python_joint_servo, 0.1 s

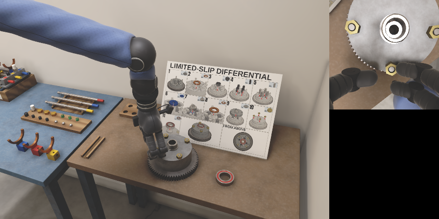R joints 111 0 110 112 64 12 -30, 561 -666 879, 0 -1 -100, -99 -17 0, 22, tips 0 -21 158, 15 26 162, -15 20 160. Torso joints 618. Base. Camera -131 -588 1524, 81 -15 -57, -22 -97 -6
arm.servo_j([1.934, -0.007, 1.913, 1.949, 1.114, 0.209, -0.528])
arm.gripper.move(0.022)
arm.move_thumb(0.000, -0.021, 0.158)
arm.move_index(0.015, 0.026, 0.162)
arm.move_middle(-0.015, 0.020, 0.160)
torso.move(0.618)
base.move(0.000, 0.000, 0.000)

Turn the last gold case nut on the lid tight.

arm.servo_j([1.932, -0.006, 1.906, 1.977, 1.119, 0.196, -0.556])
arm.gripper.move(0.019)
arm.move_thumb(0.000, -0.021, 0.159)
arm.move_index(0.015, 0.020, 0.160)
